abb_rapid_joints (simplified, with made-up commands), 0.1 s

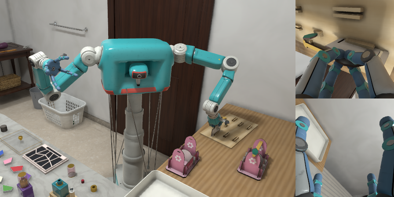R joints -3 44 51 132 -80 67 -127, 359 -412 482, 83 56 -7, 55 -76 35, 126, tips 0 -73 123, 72 0 123, 0 72 123, -72 0 123. L joints 61 70 -101 108 -111 85 45, 289 472 69, -29 50 -81, 90 -14 -41, 2, tips 0 7 122, 8 0 123, 0 -8 123, -8 0 122. Torso joints 547. Base. Camera 1455 -329 853, -87 25 -42, 26 97 4
T_ROB_R: MoveAbsJ [-3.2,44.0,51.5,131.9,-79.6,67.2,-126.5], v10, fine, tool0;
T_ROB_R: g_MoveTo 126.1;
T_ROB_R: Set_thumb [0.0,-72.6,123.2];
T_ROB_R: Set_index [72.4,0.0,123.3];
T_ROB_R: Set_middle [0.0,72.4,123.3];
T_ROB_R: Set_ring [-72.4,0.0,123.3];
T_ROB_L: MoveAbsJ [60.9,69.8,-101.5,108.3,-111.1,84.8,44.6], v10, fine, tool0;
T_ROB_L: g_MoveTo 1.7;
T_ROB_L: Set_thumb [0.0,7.1,121.6];
T_ROB_L: Set_index [7.8,0.0,122.7];
T_ROB_L: Set_middle [0.0,-8.0,122.9];
T_ROB_L: Set_ring [-8.3,0.0,122.4];
Set_torso [547.3];
Set_base [0.0,0.0,0.0];

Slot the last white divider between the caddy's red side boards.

T_ROB_L: MoveAbsJ [61.0,70.0,-101.4,108.6,-111.2,84.9,44.7], v20, fine, tool0;
T_ROB_L: g_MoveTo 0.0;
T_ROB_L: Set_thumb [0.0,-21.4,96.4];
T_ROB_L: Set_index [-32.1,0.0,79.7];
T_ROB_L: Set_middle [0.0,32.7,79.1];
T_ROB_L: Set_ring [29.5,0.0,81.7];
Set_base [0.3,0.0,0.0];
